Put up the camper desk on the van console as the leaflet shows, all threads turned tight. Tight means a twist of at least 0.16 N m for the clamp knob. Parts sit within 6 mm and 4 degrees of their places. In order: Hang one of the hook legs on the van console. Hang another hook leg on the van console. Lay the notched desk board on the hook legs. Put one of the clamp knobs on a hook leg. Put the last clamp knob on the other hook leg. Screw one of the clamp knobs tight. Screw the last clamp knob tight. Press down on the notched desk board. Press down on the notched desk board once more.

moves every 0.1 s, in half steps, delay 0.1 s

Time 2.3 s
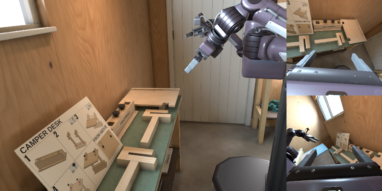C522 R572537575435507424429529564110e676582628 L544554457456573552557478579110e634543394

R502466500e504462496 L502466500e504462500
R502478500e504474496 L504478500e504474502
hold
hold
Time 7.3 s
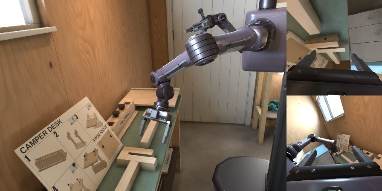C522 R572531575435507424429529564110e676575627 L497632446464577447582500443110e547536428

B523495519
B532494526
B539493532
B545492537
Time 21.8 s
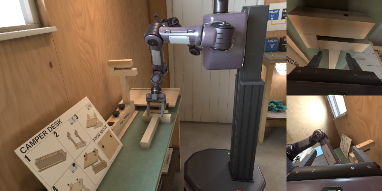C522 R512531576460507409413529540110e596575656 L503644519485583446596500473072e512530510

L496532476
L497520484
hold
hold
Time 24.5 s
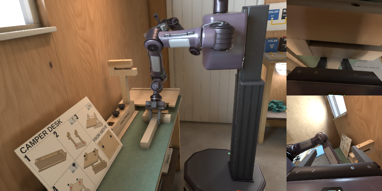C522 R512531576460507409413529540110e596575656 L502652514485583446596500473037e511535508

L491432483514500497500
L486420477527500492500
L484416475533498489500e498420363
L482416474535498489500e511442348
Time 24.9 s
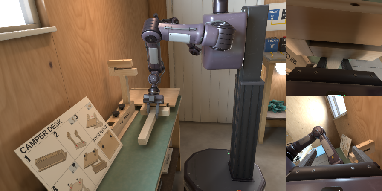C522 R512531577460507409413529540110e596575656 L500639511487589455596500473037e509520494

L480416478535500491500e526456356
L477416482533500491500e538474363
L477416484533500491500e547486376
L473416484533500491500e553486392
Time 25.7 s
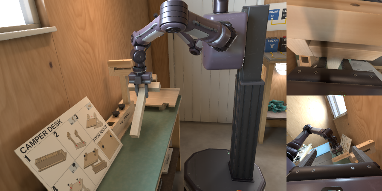C522 R512531576460507409413529540110e596575656 L489602503502600507596500473037e527508440

L460426493533500491500
L457428492535500491500
L451434492535500491500
L447438489533500491500
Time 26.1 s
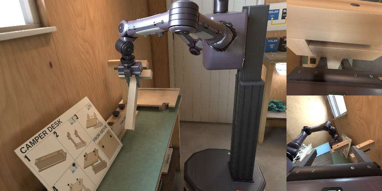C522 R512531576460507409413529540110e596575656 L481588501509595530596499473037e533509432

L441446489533500491500
L435454486533498491500
L431468482533498491500
L425478480535500491500e450500564
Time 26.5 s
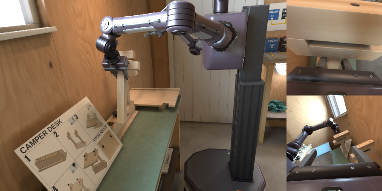C522 R512531576460507409413529540110e596575656 L466574498516581557596499473037e529509436

L421492479533500493500e445514574
L428502478531498493500e446540566
L451512484525498494500e463552539
L475514492516500495500e478546518
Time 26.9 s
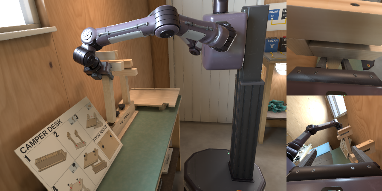C522 R512532576460507409413529540110e596575656 L448573494521562575596500473037e518513450

L492506497
hold
hold
L504498500
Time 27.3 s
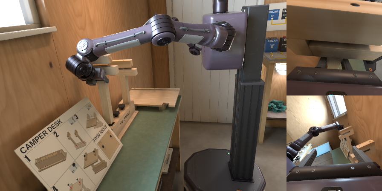C522 R512531576460507409413529540110e596575656 L444575492523556579596500473037e516519452

L504500500
L506508501502500500500
L506516501
L506520501
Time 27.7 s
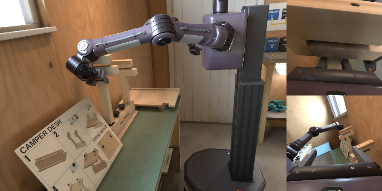C522 R512531576460507409413529540110e596575656 L445576492523556580596500473037e516519451

L504520500
L504528502
L504536502
L504542500
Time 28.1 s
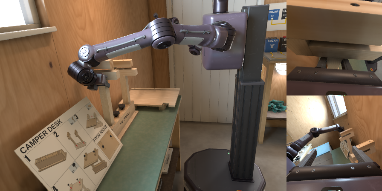C522 R512531576460507409413529540110e596575656 L445582493523556580596500473037e515522451

L504546498
L504542500
L504536500
L504528500
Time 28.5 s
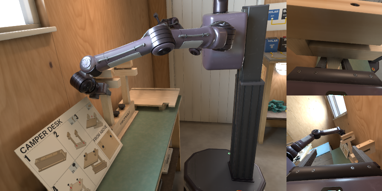C522 R512531576460507409413529540110e596575656 L445592493523556580596500473037e514528451

L504518500
hold
L504504500
hold
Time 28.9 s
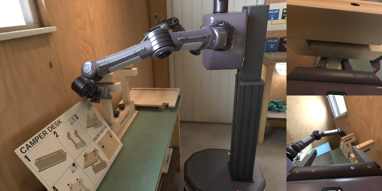C522 R512531576460507409413529540110e596575656 L445596493523556580596500473037e514531452

hold
L502498500
hold
hold
hold
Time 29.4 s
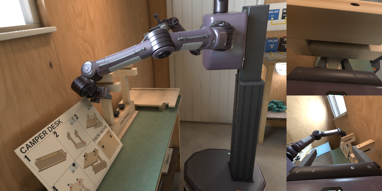C522 R512532576460507409413529540110e596575656 L445596493523556580596500473037e514531452

L504496500500500500500
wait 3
L504496500500500500535
L504498500
hold
hold
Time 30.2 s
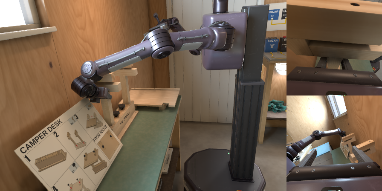C522 R512531576460507409413529540110e596575656 L445596493523556580596499473037e514531452

hold
hold
R502500500500500500460 L504498500500500500490
R501510506500500500460 L501494490500498502500
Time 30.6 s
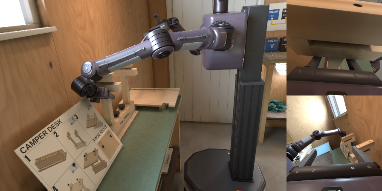C522 R512531576460507409413529540110e596575656 L445596493523556580596499473072e514531452

R500530518498500498460 L496488474500494504500
R495550532495498492500 L494480455501488506500
R486568543491498485500 L493472439501480508500
R480576550490498479460 L498470434501474508500
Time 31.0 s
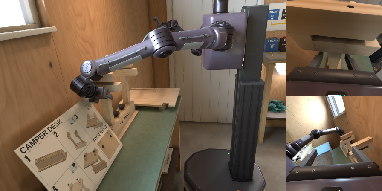C522 R511538580461507408414533539100e600576656 L443594487518556581597502477060e516530449

R477578556488496475460 L505468436501472506500
R477576560488496473500 L515464443502470504500
R478572564486498473500 L521458448502468500500
R484572565486498471500 L520454452504470496500
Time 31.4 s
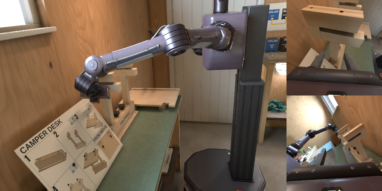C522 R505555592464505407421551533046e604576656 L444587473497555583600507499060e527526433

R488574565488498471500 L518454459505474492500
R492576566488498471500e479482510 L511464469503480492500
R498578566488498471500e475482510 L506474478503486492500
R503580562488498471500e473474514 L505484486503492494500
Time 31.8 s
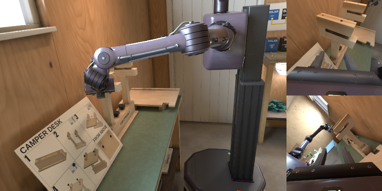C522 R502569605466503406432568527046e602572658 L447579464484553583598503517060e539526422

R507580559490498471500e468462517
R509574553492498475500e461464513
R512566545492498479500e453470508
R513562537494498481500
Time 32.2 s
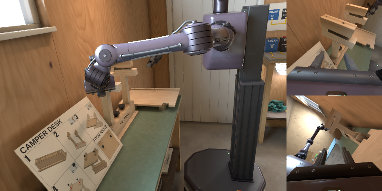C522 R503589620469502405450585518046e596565661 L447576462481553583597500523060e541525421

R511558533496498482500
R512558529495498484500e456468500 L502498500
R514558527495500484500e468480499
R520570530494498479500e463494491
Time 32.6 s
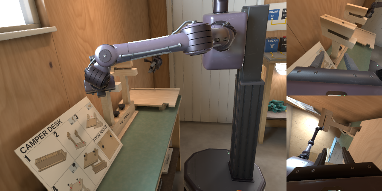C522 R504602628470501405461591513046e586558662 L447576462481553583597500523060e541525421

R521584534492498475500e448510479
R521592536492498475500
R522598530492498473500
R521594518492498473500e459570444
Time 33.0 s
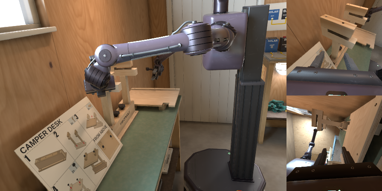C522 R508620636471500404477597507046e577560658 L447576462481553583597500523060e540526421

R518588506492500475500e470582433
R515576493494500477500e478578432
R508554481495500484500e487560445
R504532480497500490500e493536463
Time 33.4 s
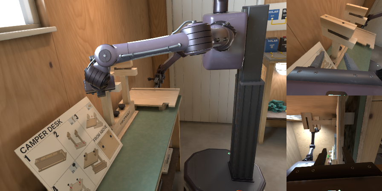C522 R511638638473500404495600502046e569576645 L447576462481553583597500523060e541525421

R503514488
hold
hold
hold
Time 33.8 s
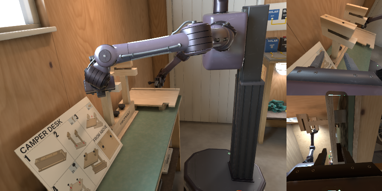C522 R511643636473500404500600500046e569580641 L447576462481553583597500523060e541525421

hold
hold
L504498502
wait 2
R498498480e510486519
R491496459e521476536
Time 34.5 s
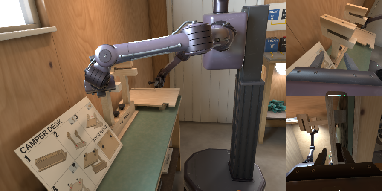C522 R511643636473500404500600500046e569580641 L447576462481553583597500523060e541525421

R488494451
R488496449
R489496447
R488498449
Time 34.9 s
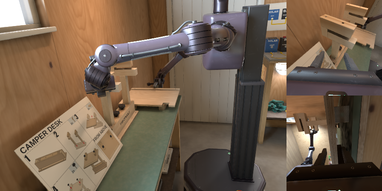C522 R508642626473500404500600500046e573576648 L448576462481553583597500522060e541525421

R491498461
R494498471
R497498486
hold
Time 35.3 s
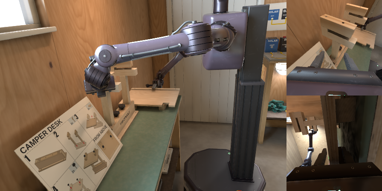C522 R506642617473500404500600500046e575575649 L447577462481553583597500523060e541525421

hold
R504498500500500500460
R504498500500500500460
R502500500500500500460
hold
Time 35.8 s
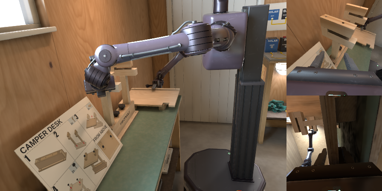C522 R505642616473500404500600500046e575575649 L447576462481553583597500522060e541525421

hold
R502498500500500500464
hold
hold
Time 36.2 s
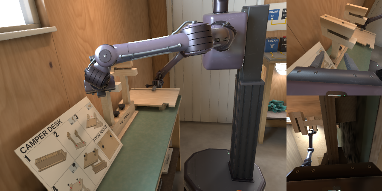C522 R505642616473500404500600500019e575575649 L447576462481553583597500523060e541525421

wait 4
R502494500 L502494502
R502484500e494488495 L502484502e492490505
R502468500e493472493 L504470500e494474503
R502450500e494462495 L504456500e494460503
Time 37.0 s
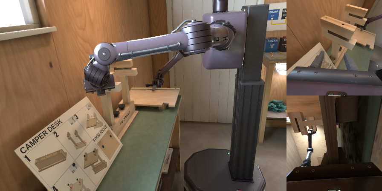C522 R505641616473502404501600502019e575574649 L447574462481553583597500523060e540525421

R504440498e500460498 L506446499e494456505
R504436498492500503500e500458500 L506444501e494456505
R504444498e495464494 L502452500e494458505
R502456498e491470489 L502464500e494462505
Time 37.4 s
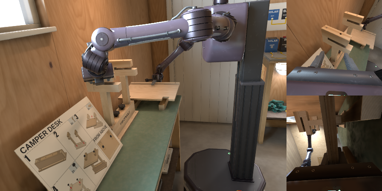C522 R506629616473502404501600502019e576563651 L448563462481553583597500523060e541515421

R500458498e491470489 L502464500e494464505
R502458498492500501500e493468491 L504462500e494462503
R504452498e493464493 L504456500e494460503
R506454499e491462493 L504458500e494460505
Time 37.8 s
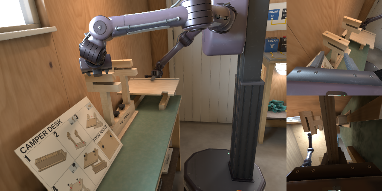C522 R505621616473501404501600501019e576555651 L447555462481553583597500523060e541507421

R502452500e491462493 L504458500e494460505
R502458498e489466491 L504464500e494462505
R502468498e483472483 L504472500e494466503
Re483490483 L504488500
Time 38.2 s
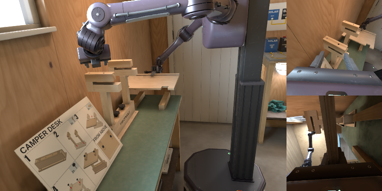C522 R505613616473501404501600501019e576547650 L447547462481553583597500523060e541498421

hold
hold
R502490500
hold
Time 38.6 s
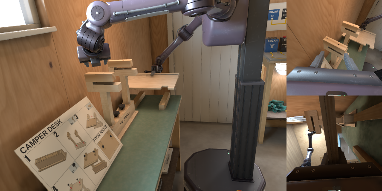C522 R505613616473501404501600501019e575545649 L447546462481553583597500523060e541496421

R506490499
R519482494
R535476487494502501500
R558476481494506503500
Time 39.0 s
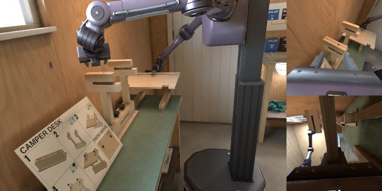C522 R507611615473501404501600501019e577544651 L447546462481553583597500522060e541496421

R574482474494508501500
R577486472494510501500
R572490474494514501500
R564492477494518501500
